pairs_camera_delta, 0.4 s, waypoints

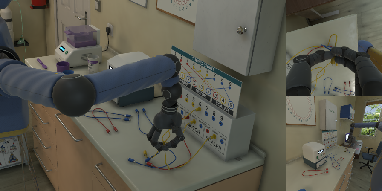R 84 208 1572, -8 86 51, -97 6 -24, 0, tips 0 -13 160, 15 1 159, -15 12 162. Base. Camera 1909, 5 -90 -44

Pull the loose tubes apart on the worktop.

position x=+5 y=+43 z=-5 rotation rx=-2.3 ry=-2.7 rz=-2.3 thumb thumb_x=+0 thumb_y=+16 thumb_z=-11 index index_x=+0 index_y=-9 index_z=-6 middle middle_x=+0 middle_y=-15 middle_z=-8 | base forward=+0 left=+0 turn_left=+0.0
